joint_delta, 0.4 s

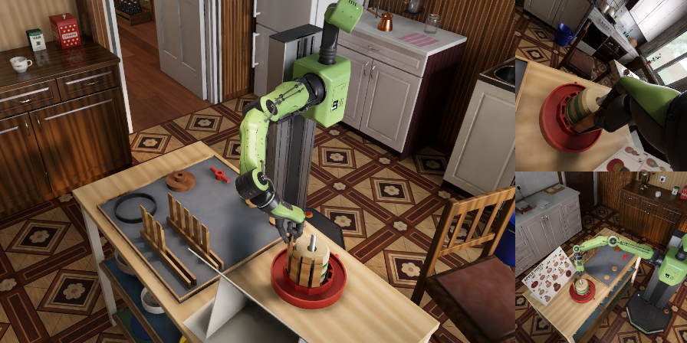R joints -44 114 43 75 67, 461 -609 167, 19 -7 -98, 59 81 6, 0, tips 15 36 124, 16 56 125, 6 45 63, -10 43 56. Torso joints 606. Base. Camera 1055 -1343 1093, -57 57 -59, 69 73 3

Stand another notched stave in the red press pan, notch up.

R494501503498484500t501510497i502490496r500500500 B500500500
